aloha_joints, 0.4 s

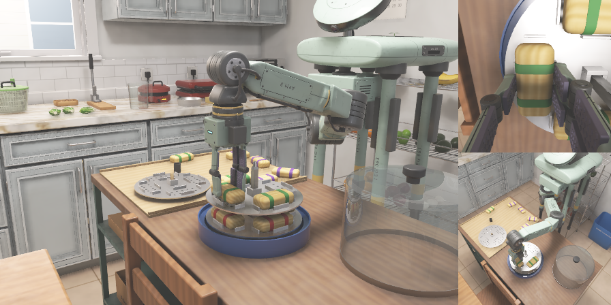R joints -56 108 80 60 79 107 83, 788 258 125, 0 0 -100, -100 1 0, 39. Torso joints 586. Base. Camera 1238 951 417, -53 -81 -26, -84 55 0
[-0.985, 1.879, 1.397, 1.052, 1.381, 1.868, 1.455, 0.33, 0.586, 0.000, 0.000, 0.000]

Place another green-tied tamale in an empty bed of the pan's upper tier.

[-0.990, 1.869, 1.400, 1.065, 1.383, 1.860, 1.451, 0.46, 0.586, 0.000, 0.000, 0.000]
